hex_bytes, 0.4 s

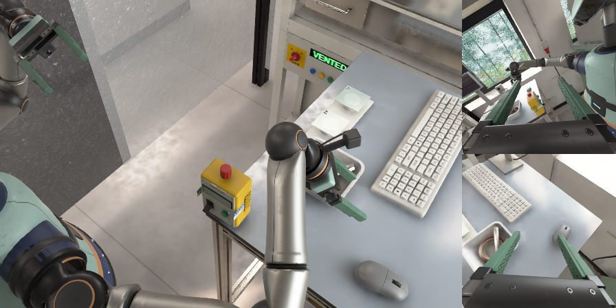R 240 703 447, 66 75 3, 4 1 -100, 80. L -316 535 618, 66 7 -75, -71 39 -59, 80. Camera 1888, 0 79 62, 100 0 0

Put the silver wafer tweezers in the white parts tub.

done
